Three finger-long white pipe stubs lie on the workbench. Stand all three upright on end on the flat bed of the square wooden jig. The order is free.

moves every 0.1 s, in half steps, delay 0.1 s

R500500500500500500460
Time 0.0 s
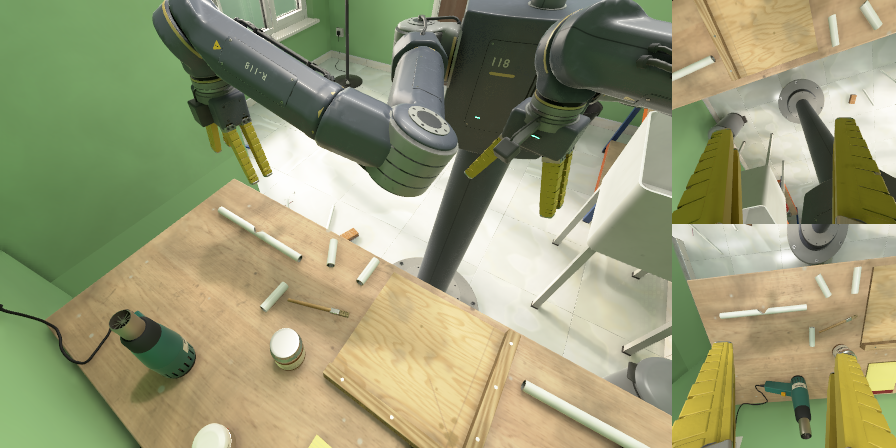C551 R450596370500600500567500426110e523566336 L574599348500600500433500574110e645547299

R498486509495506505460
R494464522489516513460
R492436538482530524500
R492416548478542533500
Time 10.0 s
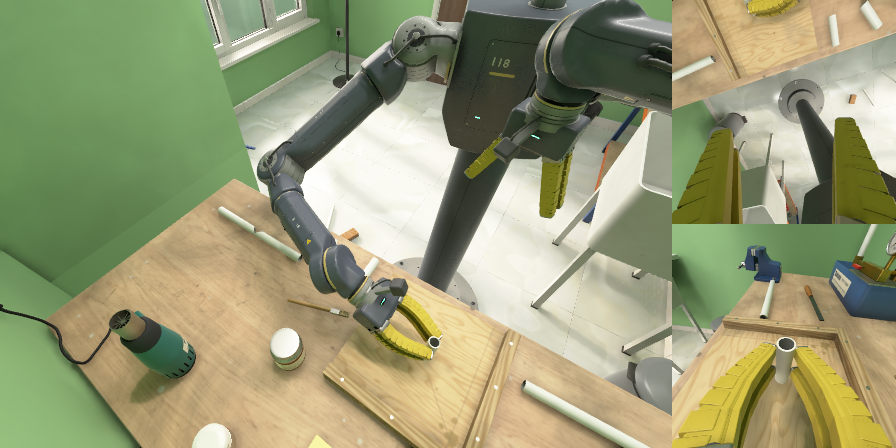C551 R540654298577537448444500417019e459634408 L574599348500600500433500574110e645547299

hold
R500512500
R500522500502500501500
R500528500
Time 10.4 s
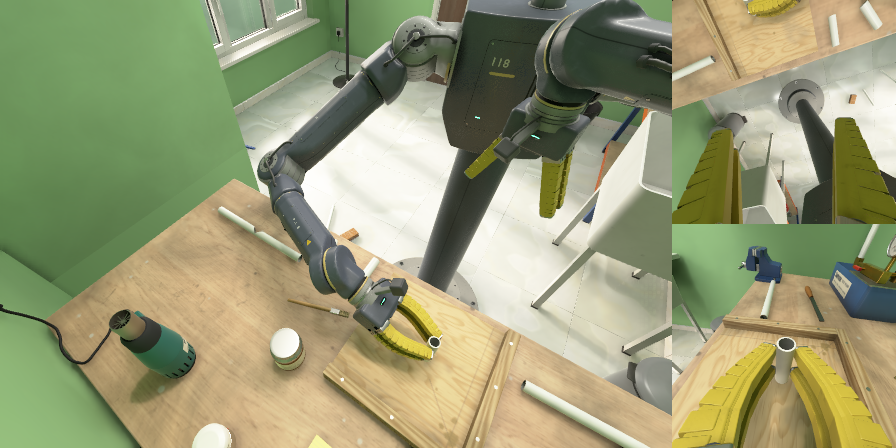C551 R540655298577537448444499417019e459635408 L574599348500600500433500574110e645547299

R498524501
R498518501
R499508498500500500523
hold
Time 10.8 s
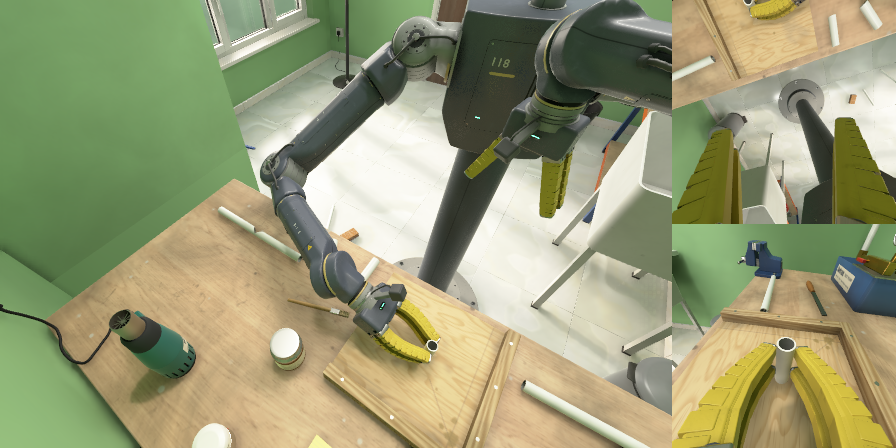C551 R540659298577538448444500417019e460637408 L574599348500600500433500574110e645547299

hold
hold
hold
hold
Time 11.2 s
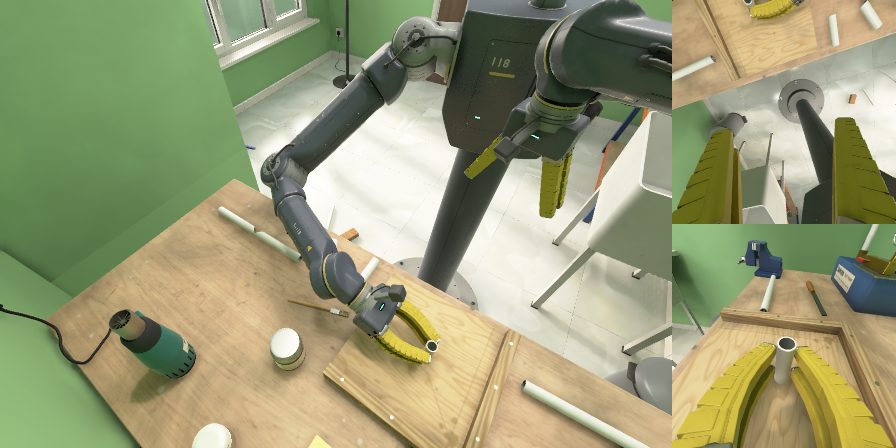C551 R540660298577538448444500417026e460637408 L574599348500600500433500574110e645547299

hold
hold
hold
hold
R482482511 L482518503498498501460
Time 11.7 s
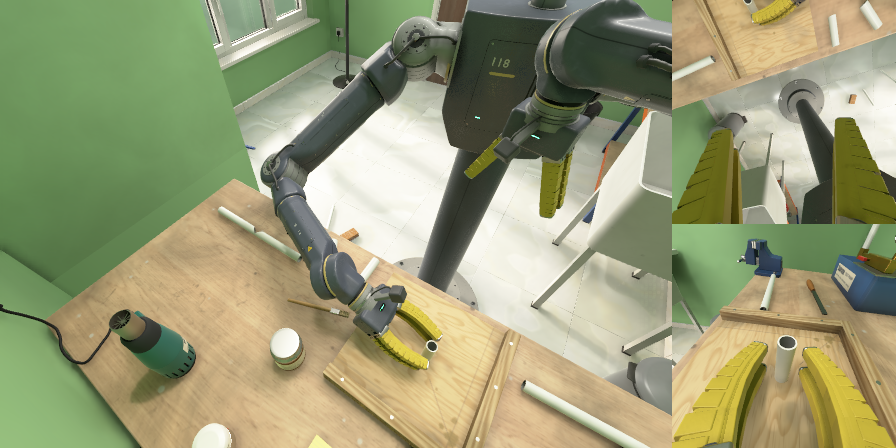C551 R540660298577538448444500417043e460637408 L574599348500600500433500574110e645547299

R462460521 L462538504497498503460
R434436531 L436560507493496506460
R417424538 L421574507492494508460
R404418543 L410582511491492511460
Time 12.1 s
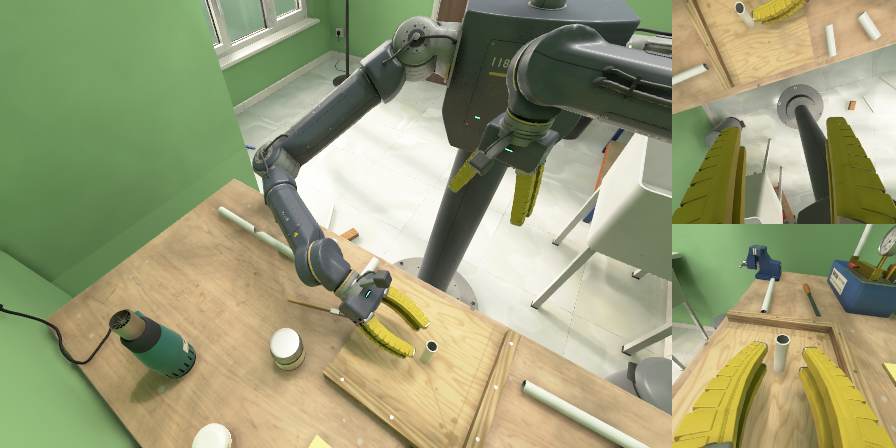C551 R531651303576538448444500417043e455632413 L565608349498600497431500572091e638551299

R400420544 L406584512491492511460e414558513
R401420540 L408584511489492511466e416560519
R399422539 L408584511487492514500e419556522
R397422539 L408582511487492514500e421552528
